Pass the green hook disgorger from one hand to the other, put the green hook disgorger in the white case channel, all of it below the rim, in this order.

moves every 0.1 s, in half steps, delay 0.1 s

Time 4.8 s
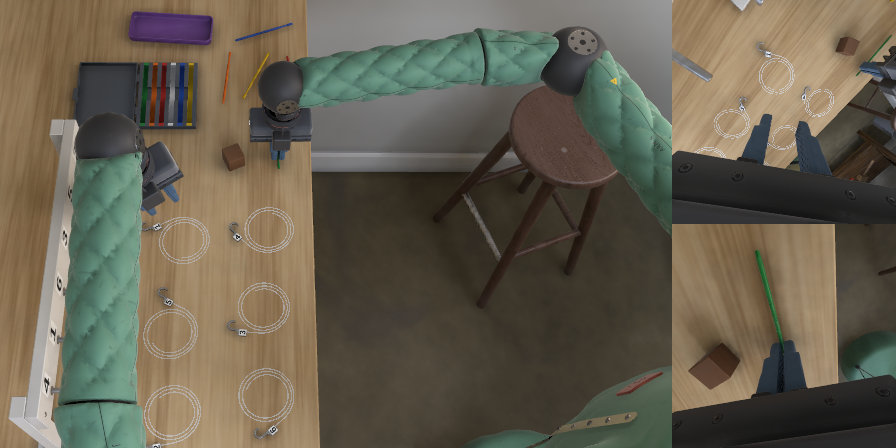C563 R494829450496600500599504509004e624763464 L451780396519597514584477549030e461740265

R487446501497500538500 L539516585513512485500e500520582
R483454500497498538500e535516516 L538518584515512486500e500528582
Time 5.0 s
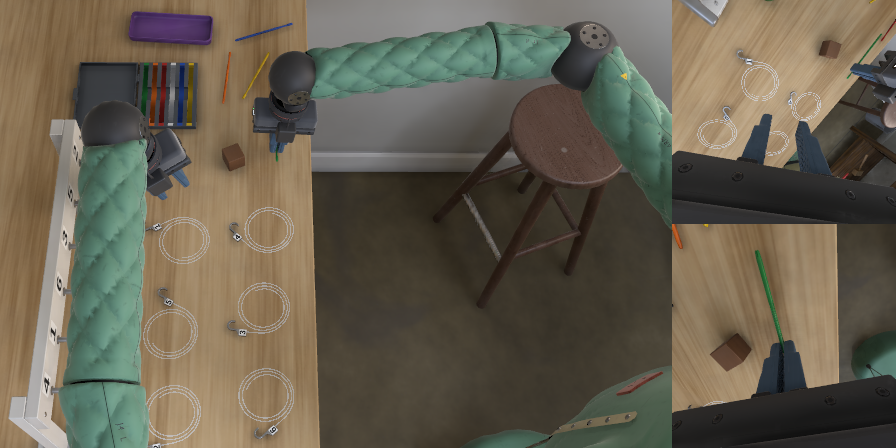C563 R493821450483598498598517509004e629763466 L455782406525595518585470544030e461741271

R481462499495498538500e534524515 L536520586515512486500e502534586
R483468500495500538500 L536522586515512486500e504536590
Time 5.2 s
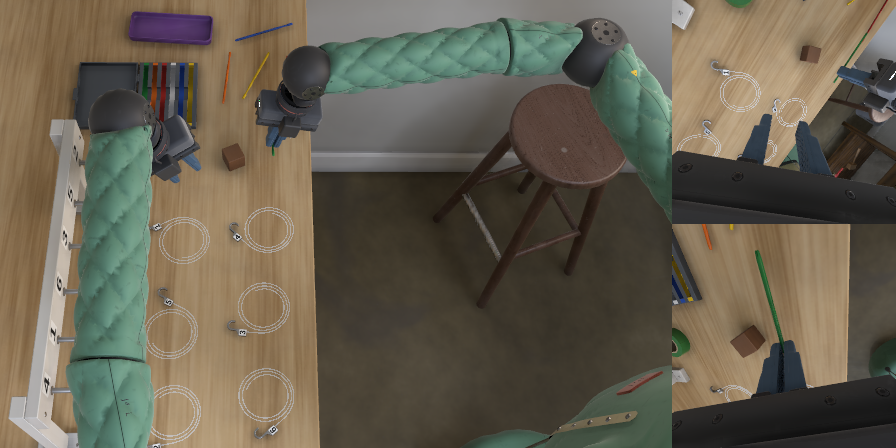C563 R491817451470595498595530510004e634763468 L459784415531593521585463538030e461743278

R484472501496500539500 L538524587512514487500e508540590
R483472500496500539500 L538522584512512487500e511538590
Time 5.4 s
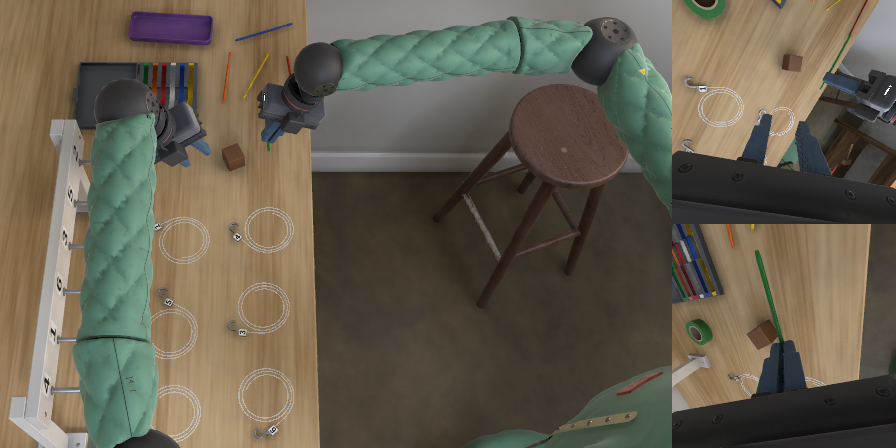C563 R489814450457590496590543509004e639765470 L462787424537590524584457532030e462746286

R483476500496500539500 L537524582514512488500
R481476499496498539500 L535526580515512486500
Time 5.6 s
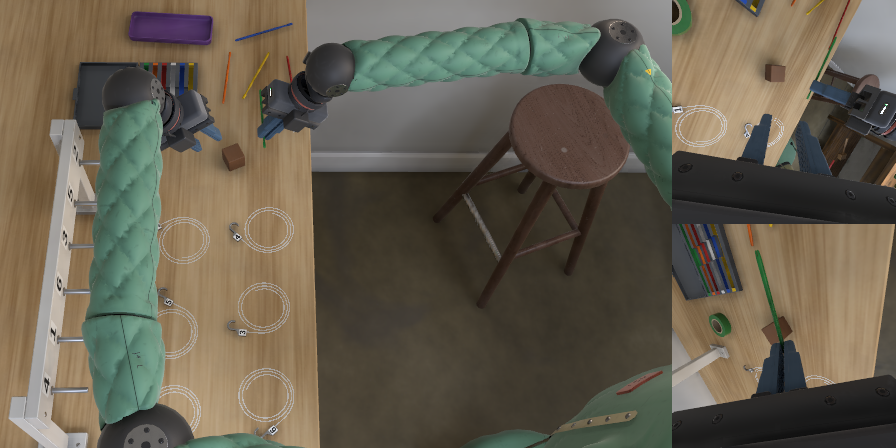C563 R487811451445583495583556508004e643768472 L466790434542587526584452526030e463749294

R481476499496498539500 L536528583513512485500
R483478500496500536500 L534528579512510487500e524548592
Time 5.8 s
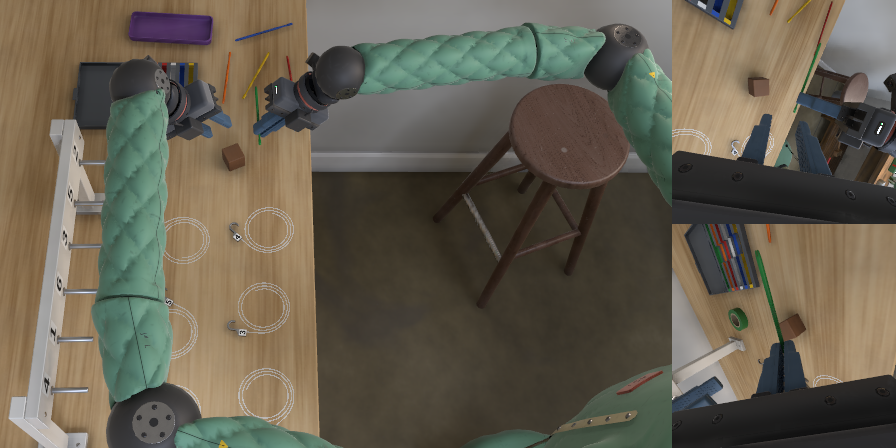C563 R485809451433574493574567508004e647773473 L470793443548583528582446519030e464753302

R487482501496500532500 L532524568510510490500e526538586
R491484499497500525500 L523514549509506494500e522534565
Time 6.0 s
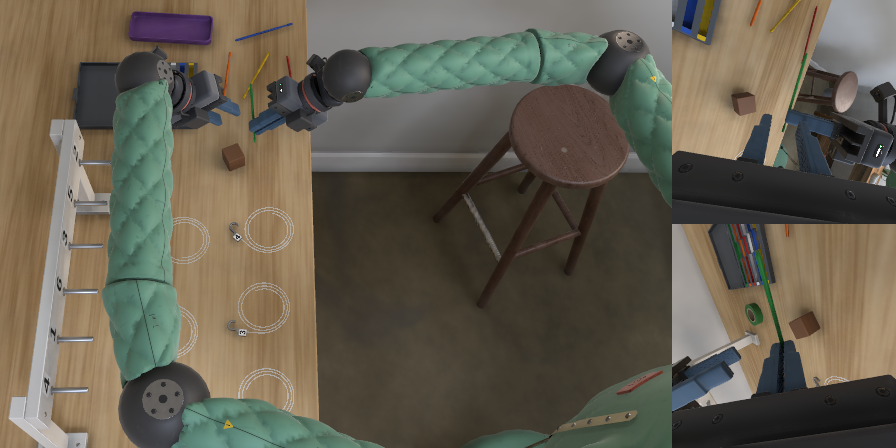C563 R482807451424565492564576507004e649778474 L473796451554579529580441514030e466758310

R497490498499500514500 L512504524505502496500e515526543
L504500505e510514530
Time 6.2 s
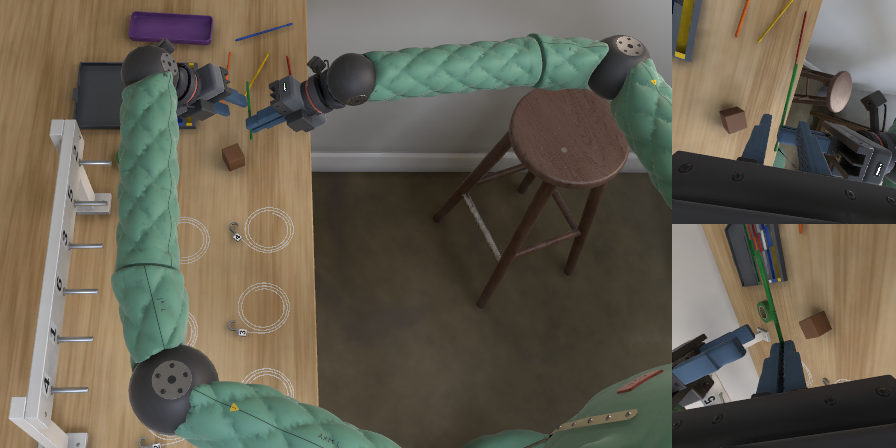C563 R481805451418557491557582506004e651781474 L476798457557577530578439509030e467760315

hold
hold
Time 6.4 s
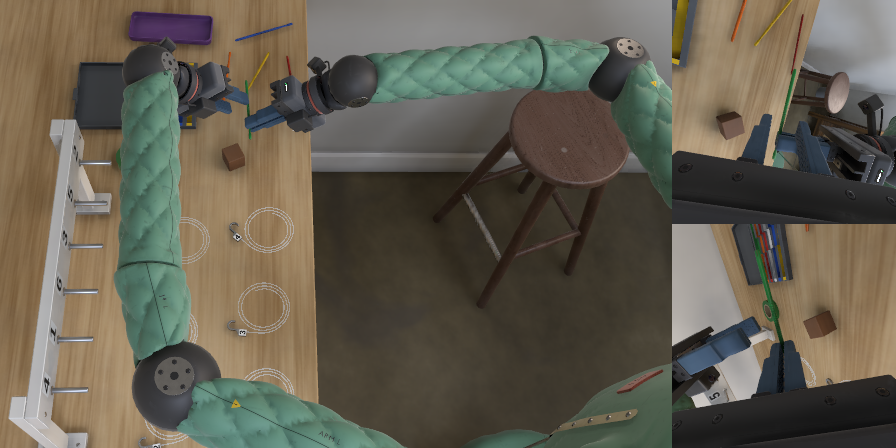C563 R481805451417555491555583506004e652782474 L476799458557576530578438509030e468761316

hold
L503498500
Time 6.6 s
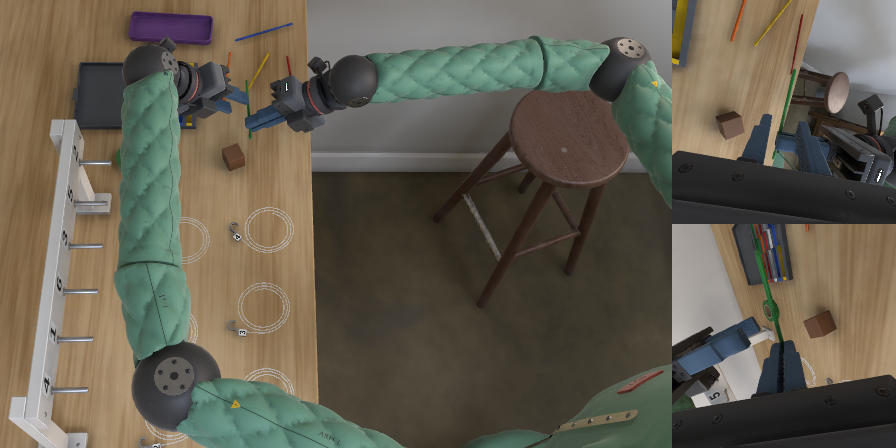C563 R481805451417555491555583506004e652782474 L476799458557576530578438509030e468761316

hold
L504496498
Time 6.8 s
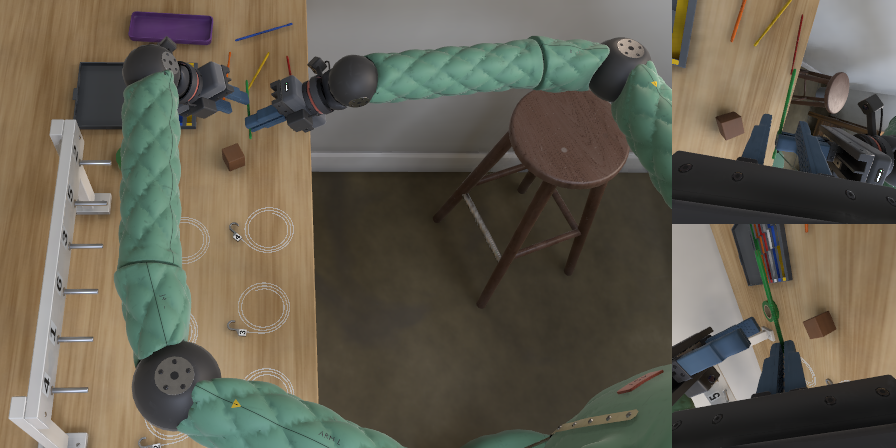C563 R481805451417555491555583506004e652782474 L476799458557576530578438509030e468761316

R501496498
hold
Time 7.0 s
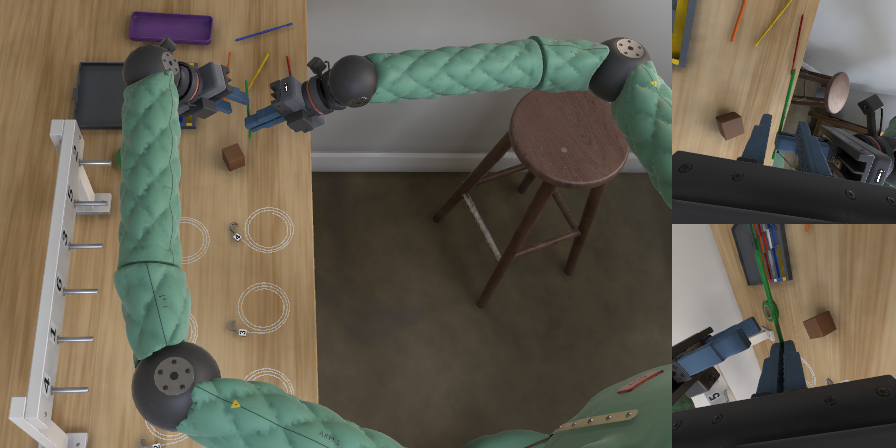C563 R481805451417555491555583506004e652782474 L476799458557576531578438509030e468761316

hold
hold
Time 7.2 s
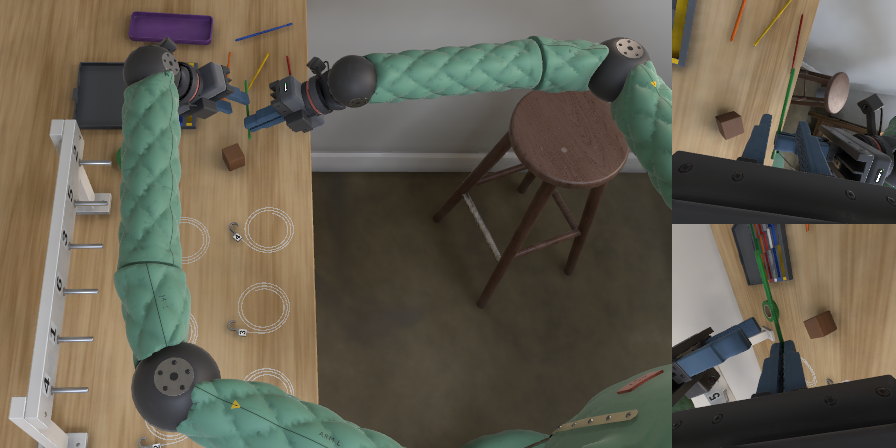C563 R480805451417555491555583506004e651782474 L476799458557576531578438509030e468761316

L508504503502502501490
L512512507
L517520507
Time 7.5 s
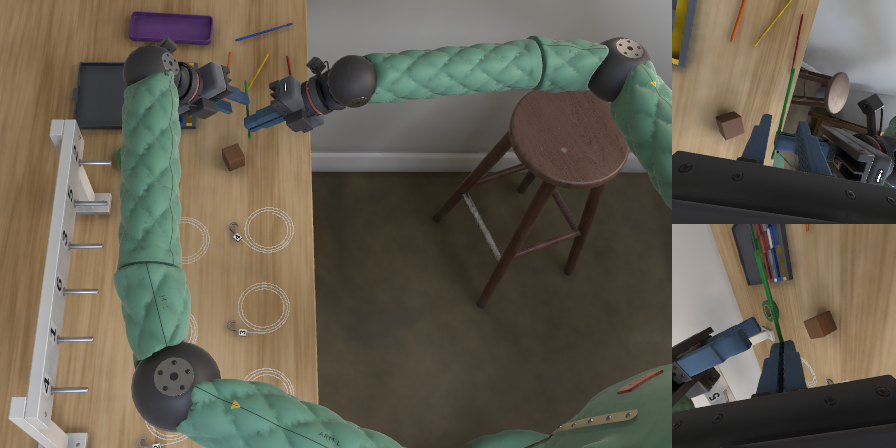C563 R480805451417555491555583506004e651782474 L476799458557576531578438508030e468761316

L520520507
L518514503
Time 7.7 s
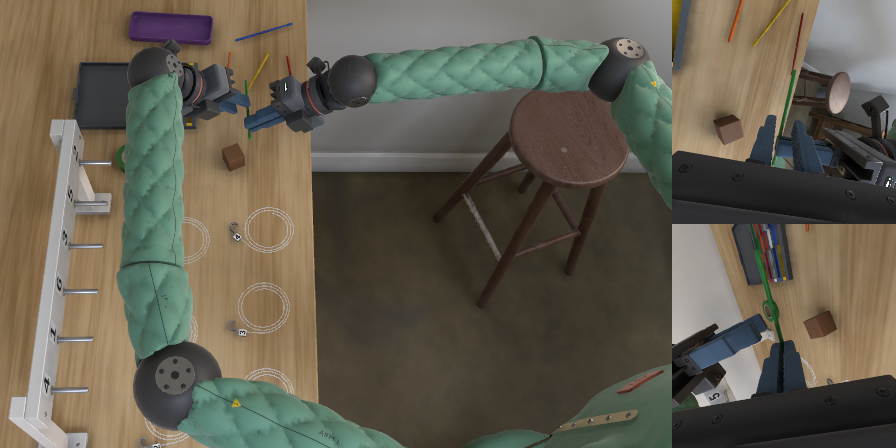C563 R480805451417555491555583506004e651782474 L478802459557576531578438508020e468762317

L512506501
R502496497 L506502499
